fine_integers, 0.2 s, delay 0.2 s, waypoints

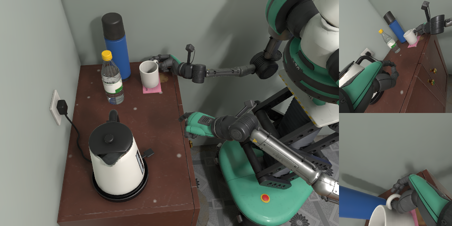R 548 -340 57, 96 -26 -14, -29 -92 -26, 18, tips 15 29 124, 24 62 126, 7 63 125, -10 41 62, -22 39 57. L 496 84 104, 14 -17 -98, -64 74 -22, 0, tips 33 -78 94, 29 -110 121, 5 -40 64, -10 -38 58, -22 -38 54. Camera 699 562 837, -16 -61 -77, -97 24 1
54806,-34032,5679,-22902,6201,-20555,1799,1528,2943,12433,2384,6225,12565,661,6259,12541,-987,4085,6243,-2210,3931,5675,49564,8413,10404,-10607,28620,-3149,0,3311,-7838,9401,2882,-10995,12120,530,-4008,6381,-1017,-3761,5840,-2178,-3751,5410

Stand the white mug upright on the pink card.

54338,-34741,5274,-24448,5633,-20180,2527,1426,2388,12465,2380,6356,12534,716,6270,12527,-986,4077,6589,-2105,3926,5835,49540,8404,10407,-10608,28618,-3151,0,3310,-7832,9398,2878,-11000,12117,531,-3926,6478,-1016,-3757,6001,-2168,-3733,5462
